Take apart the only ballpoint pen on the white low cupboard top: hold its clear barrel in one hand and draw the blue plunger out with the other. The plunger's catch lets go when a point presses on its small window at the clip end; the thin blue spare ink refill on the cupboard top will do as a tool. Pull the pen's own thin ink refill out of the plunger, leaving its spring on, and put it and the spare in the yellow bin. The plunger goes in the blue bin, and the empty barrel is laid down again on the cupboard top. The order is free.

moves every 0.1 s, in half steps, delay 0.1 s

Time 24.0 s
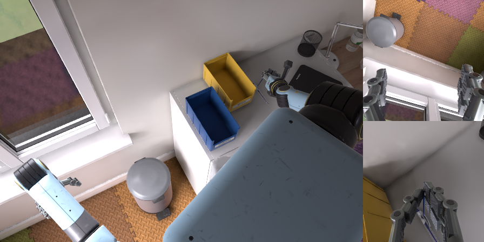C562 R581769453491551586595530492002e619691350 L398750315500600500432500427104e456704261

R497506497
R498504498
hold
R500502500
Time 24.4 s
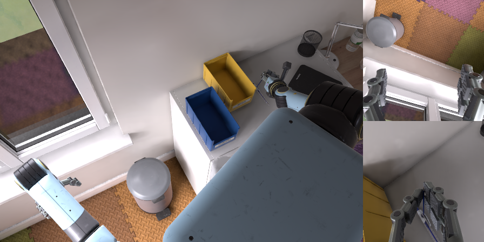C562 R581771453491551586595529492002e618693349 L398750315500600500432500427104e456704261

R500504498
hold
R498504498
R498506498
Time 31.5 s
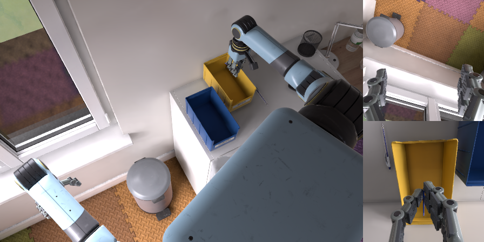C562 R545750442500600500412500453002e592690377 L398750315500600500432500427104e456704261

hold
R502516500
R502534498
R500556498
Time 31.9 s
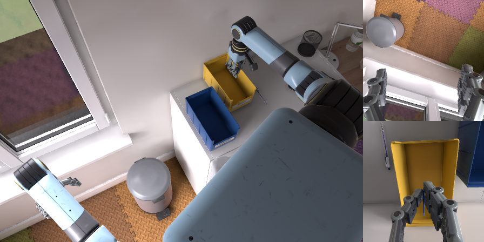C562 R545753442500600500412500453002e591690377 L398750315500600500432500427104e456704261

R500574500
R500584498
R500582498
R502568498
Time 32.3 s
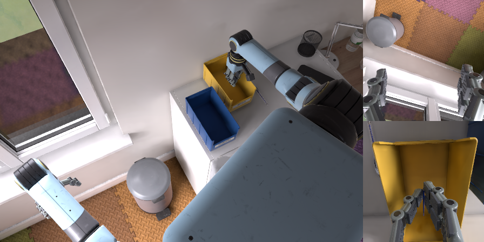C562 R545769442500600499412499453002e585694375 L398750315500600500432500427104e456704261

R502552500
R502538500
R498526498502500500512
R500512498
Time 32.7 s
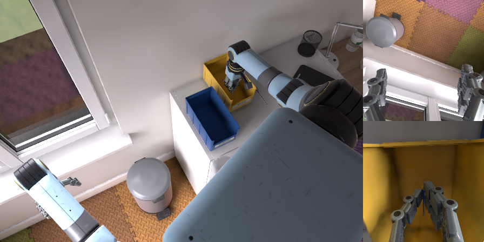C562 R545780442500600500412500453002e578696374 L398750315500600500432500427104e456704261

R502502500500500500500
hold
hold
hold
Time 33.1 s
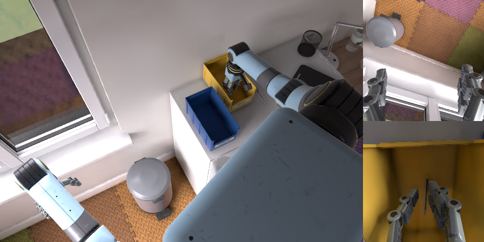C562 R545781442500600500412500453018e577696374 L398750315500600500432500427104e456704261

hold
hold
hold
hold
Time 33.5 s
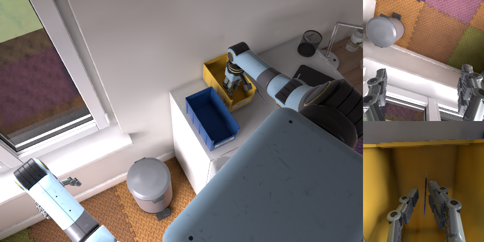C562 R545781442500600500412500453018e577696374 L398750315500600500432500427104e456704261

R500486500
R500468500
R500442500
R500420502
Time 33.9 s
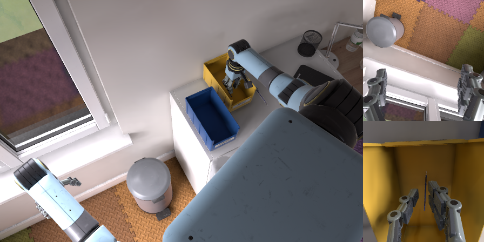C562 R546776442500600500412500453018e579696374 L398750315500600500432500427104e456704261

R504406501
R515408501
R547434498500502500500
R579466497
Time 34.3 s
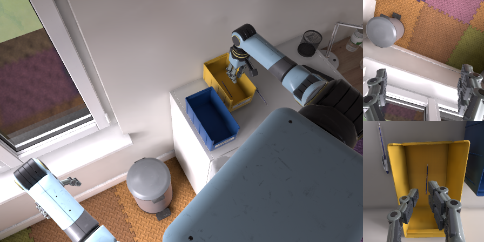C562 R548757442500600501412500453018e590692375 L398750315500600500432500427104e456704261

R601488494498502500500
R605498495
R601508494498502500500
R589522494500502500500
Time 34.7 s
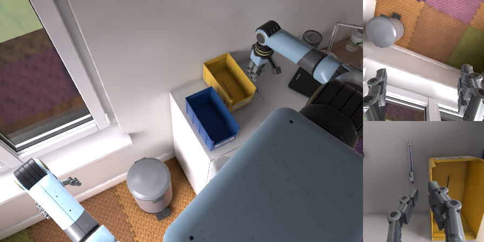C562 R569755441500600500411500454018e609681376 L398750315500600500432500427104e456704261

R556556495
R524584497
R502588498
R495578497
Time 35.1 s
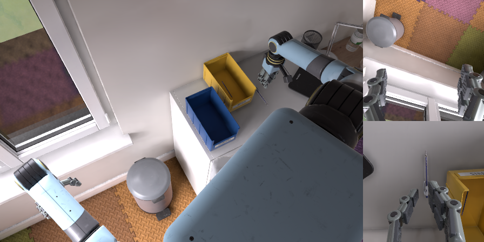C562 R579769440500600500411500455018e613681373 L398750315500600500432500427104e456704261

R495564495500500500500
R497550497
R497540497
R495532497
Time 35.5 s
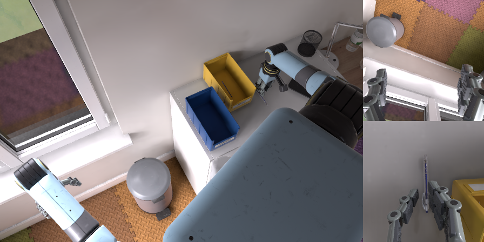C562 R579782440500600500411499455018e602690372 L398750315500600500432500427104e456704261

R498518498
hold
hold
hold
hold
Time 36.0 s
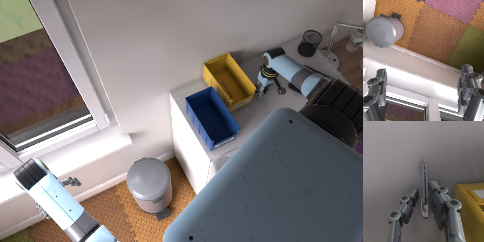C562 R579785440500600500411500455018e599691372 L398750315500600500432500427104e456704261

hold
R498498500
hold
hold
R500498500
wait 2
R500504498
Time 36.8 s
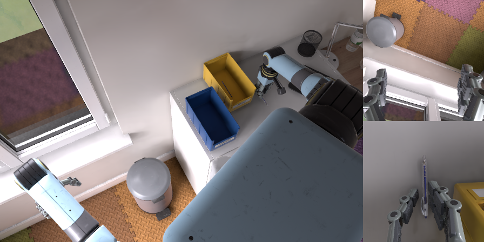C562 R578785440500600500411500455018e599691372 L398750315500600500432500427104e456704261

R499508496500502500500
R497508497500504500500
R497508497
R499508496500502500500
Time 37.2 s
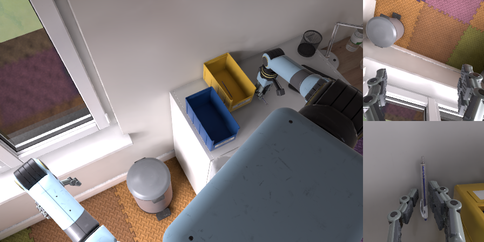C562 R578787440500600500410500456018e598692372 L398750315500600500432500427104e456704261

R500508498
R500508500
R500508500
R500506500
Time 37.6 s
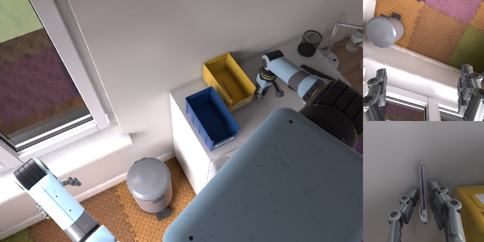C562 R578789439500600500410500457018e596693372 L398750315500600500432500427104e456704261

R500500500
hold
hold
hold
